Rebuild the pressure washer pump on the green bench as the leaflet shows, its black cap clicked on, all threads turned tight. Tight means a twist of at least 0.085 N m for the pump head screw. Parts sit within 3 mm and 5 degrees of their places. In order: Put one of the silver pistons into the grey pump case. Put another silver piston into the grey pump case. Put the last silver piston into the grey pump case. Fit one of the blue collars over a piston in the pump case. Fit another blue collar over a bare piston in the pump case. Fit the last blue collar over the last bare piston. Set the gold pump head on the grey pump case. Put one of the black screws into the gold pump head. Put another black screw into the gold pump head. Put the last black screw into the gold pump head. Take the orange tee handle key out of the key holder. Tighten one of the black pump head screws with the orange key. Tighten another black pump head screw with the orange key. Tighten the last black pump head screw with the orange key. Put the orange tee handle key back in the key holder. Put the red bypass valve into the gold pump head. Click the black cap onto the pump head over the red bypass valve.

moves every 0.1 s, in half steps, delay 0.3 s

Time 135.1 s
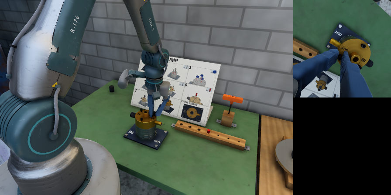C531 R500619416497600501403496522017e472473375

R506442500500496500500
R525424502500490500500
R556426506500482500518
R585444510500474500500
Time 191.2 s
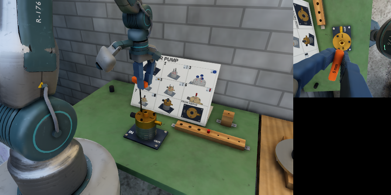C531 R488586416501600500418501443018e452459354

R473498517502620505500
R479498519505620504500
R485498524503620503500
R489498526504620502500
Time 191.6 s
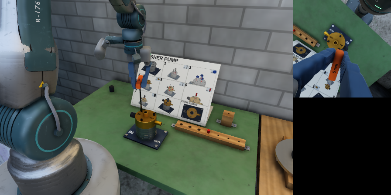C531 R483586418501600499403501523018e450459354

R495498528504620502500
R502498527504620500500
R509498525504620500500
R514498523504620500500
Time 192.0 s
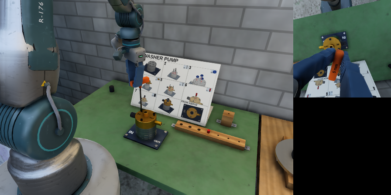C531 R480586423500600498453502588018e450460357

R518498518503620499500
R522498514503618499500
R525498508501618498500
R527498503501620498500
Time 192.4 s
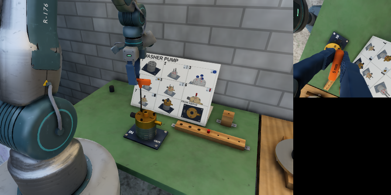C531 R482586428499600499534502594018e452461361

R527500498499620497500
R525500491500616496500
R519500491497598497500
R513498490499572497500
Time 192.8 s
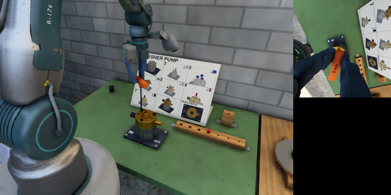C531 R488586430498600500593502537018e454462363

R505492493498538499500
R499484497499508497500
R493482501499484497500
R490486504498466499500
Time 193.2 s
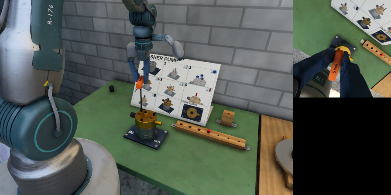C531 R491586429499600500597501477018e456463363

R482492506500434500500
R478496506500402500500
R471498501502386501500
R471498497502384501500
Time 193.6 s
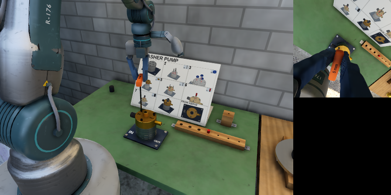C531 R490584429500600499600500490018e455462362

R472498490502384501500
R474498485500382500500
R478498480500382500500
R481498477500382500500
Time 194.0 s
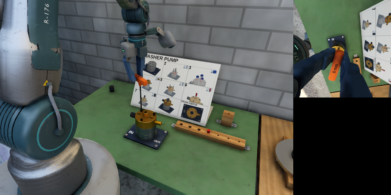C531 R485584430500600500577500563018e453461361

R487498473500382500500
R493498471500382500500
R497496471500384500500
R502498470500384500500
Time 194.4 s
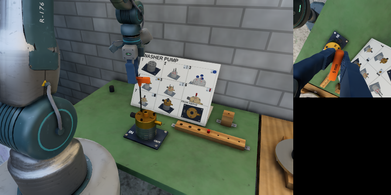C531 R481584426500600500506500600018e450460358

R510498472498382499500
R515498474498382499500
R520498478498382499500
R523498481498382499500
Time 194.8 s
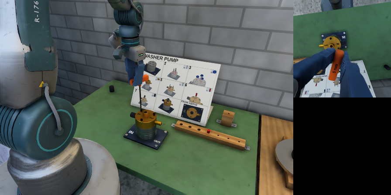C531 R481584420500600501431499573018e449459354

R524498489498380499500
R526498494498380499500
R529498499500382500500
R527498503500382500500
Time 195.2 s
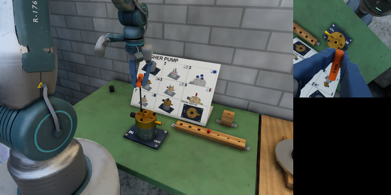C531 R485584417500600500400500498018e450458352

R524496510501382498500
R520496515499382497500
R517498520499382497500
R512498522501386498500
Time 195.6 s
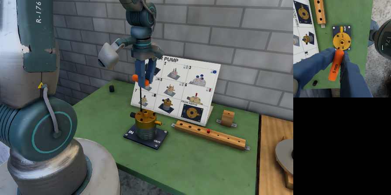C531 R490584417499600500434499425018e452459353

R507498520501406498500
R503496514501432498500
R500498506501464498500
R497498501502484501500
